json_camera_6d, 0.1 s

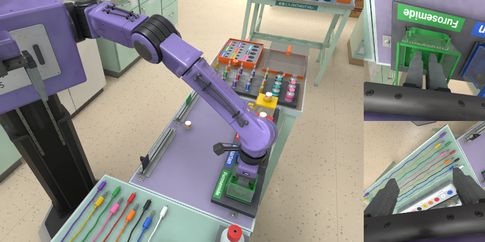R -316 -32 470, 0 74 68, 76 -44 48, 94. L 182 184 751, -1 73 68, 38 -62 68, 12. Base. Camera 704, 0 -74 -68
{"right": {"position": [-0.316, -0.032, 0.470], "rotation": [-0.647, -0.515, 0.563, 0.763, -0.437, 0.477], "gripper": 0.094}, "left": {"position": [0.182, 0.184, 0.751], "rotation": [-0.923, -0.265, 0.278, 0.384, -0.625, 0.680], "gripper": 0.012}, "base": [0.000, 0.000, 0.000]}

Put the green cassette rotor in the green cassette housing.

{"right": {"position": [-0.315, -0.032, 0.470], "rotation": [-0.647, -0.515, 0.562, 0.762, -0.437, 0.477], "gripper": 0.094}, "left": {"position": [0.182, 0.184, 0.752], "rotation": [-0.923, -0.271, 0.273, 0.384, -0.622, 0.682], "gripper": 0.027}, "base": [0.000, 0.000, 0.000]}
